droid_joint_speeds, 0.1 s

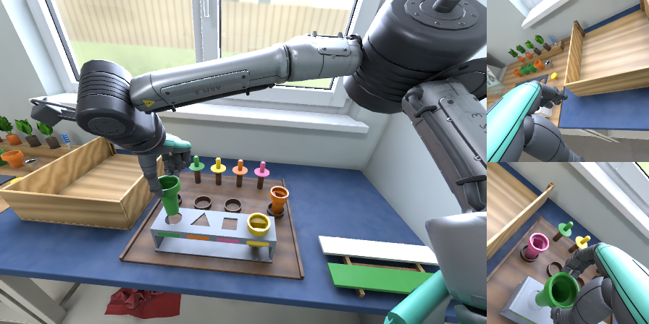R joints 135 21 -110 106 -94 88 -71, 491 -34 204, 0 0 -100, 87 -48 0, 47, tips 15 14 124, 24 76 125, 6 76 125, -10 43 56, -22 42 51. L joints 70 64 -28 111 68 -97 31, 506 316 260, 0 0 -100, -100 0 0, 96, tips 15 12 123, 21 -106 124, 4 -106 125, -13 -107 122, -28 -104 102. Torso joints 230. Base. Head -25 24. Camera 148 -40 453, 76 -39 -52, -42 -90 6

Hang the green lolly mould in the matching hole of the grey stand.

[-0.10, 0.04, -0.12, 0.24, -0.25, -0.15, 0.30, 0.66, 0.000, 0.000, 0.000, 0.000, 0.000, 0.000, 0.000, 0.000, 0.000, 0.000, 0.000, 0.000, 0.000, 0.000, 0.000, 0.01, -0.01, -0.01, 0.00, -0.01, -0.01, 0.00, 0.00, 0.000, 0.000, 0.000, 0.000, 0.000, 0.000, 0.000, 0.000, 0.000, 0.000, 0.000, 0.000, 0.000, 0.000, 0.000, 0.000, 0.000, 0.000, 0.00, 0.00, 0.00]
